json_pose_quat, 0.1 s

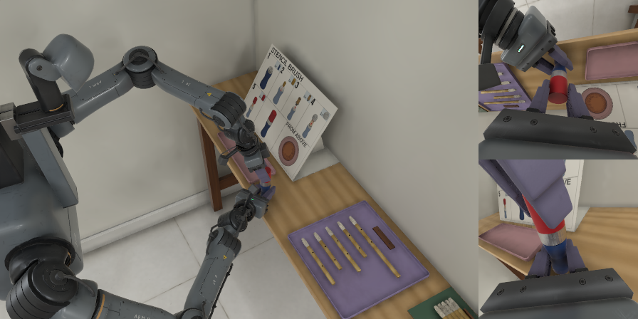R 643 99 37, 76 59 -26, 61 -79 0, 31. L 633 95 121, 31 -8 -95, 25 97 0, 35. Base. Camera 299 -761 1160, 20 66 -73, 94 -34 -6
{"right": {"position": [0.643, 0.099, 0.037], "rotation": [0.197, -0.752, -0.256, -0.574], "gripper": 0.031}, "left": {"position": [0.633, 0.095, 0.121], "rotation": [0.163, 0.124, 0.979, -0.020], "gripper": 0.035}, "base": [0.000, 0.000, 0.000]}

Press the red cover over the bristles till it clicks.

{"right": {"rotation": [0.195, -0.752, -0.256, -0.575], "gripper": 0.000}, "left": {"position": [0.632, 0.095, 0.122], "rotation": [0.156, 0.123, 0.980, -0.018], "gripper": 0.000}}
